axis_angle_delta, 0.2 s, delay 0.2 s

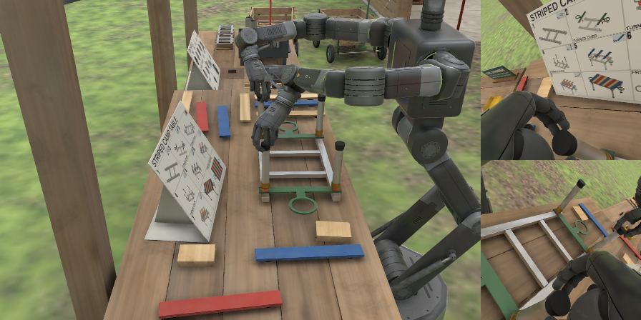R 511 -199 1001, 0 0 -100, -38 93 0, 34, tips 15 22 125, 23 71 126, 6 71 125, -10 40 66, -22 39 59. L 518 181 1001, 1 0 -100, -78 -63 -1, 34, tips 15 -22 125, 24 -71 126, 6 -71 125, -10 -40 66, -22 -39 60. Base. Camera 617 1492 1717, -1 -86 -51, -100 2 -1

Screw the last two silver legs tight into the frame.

right position: 0.0 0.0 0.0; rotation: -0.02 0.02 1.00 17.3; gripper: 3.4; thumb: 0.0 -0.1 0.0; index: 0.0 0.0 0.0; middle: 0.0 0.0 0.0; little: 0.0 0.0 -0.1
left position: -0.1 0.0 -0.1; rotation: 0.00 -0.01 1.00 17.8; gripper: 3.3; thumb: 0.0 0.0 0.0; index: 0.0 0.0 0.0; middle: 0.0 0.0 0.0; ring: 0.0 0.0 0.0; little: 0.0 0.0 0.0
base: 0.0 0.0 0.0
